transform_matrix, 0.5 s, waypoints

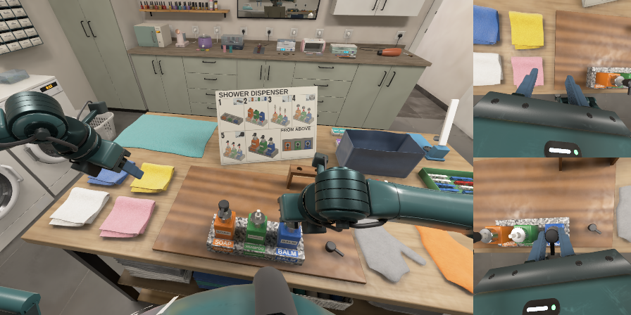R 382 -87 178, 42 8 -90, 17 -99 0, 24. L 406 324 239, 39 -9 -91, -20 -98 2, 55. Base. Camera 111 12 580, 74 11 -66, 14 -99 0
right matrix: 0.891 0.168 0.421 0.382 0.151 -0.986 0.075 -0.087 0.428 -0.004 -0.904 0.178; gripper: 0.024
left matrix: 0.898 -0.195 0.393 0.406 -0.172 -0.981 -0.092 0.324 0.404 0.015 -0.915 0.239; gripper: 0.055
base: 0.000 0.000 0.000

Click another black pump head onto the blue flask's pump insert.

right matrix: 0.897 0.168 0.409 0.382 0.152 -0.986 0.072 -0.087 0.415 -0.002 -0.910 0.182; gripper: 0.001
left matrix: 0.899 -0.195 0.392 0.407 -0.173 -0.981 -0.092 0.324 0.403 0.015 -0.915 0.238
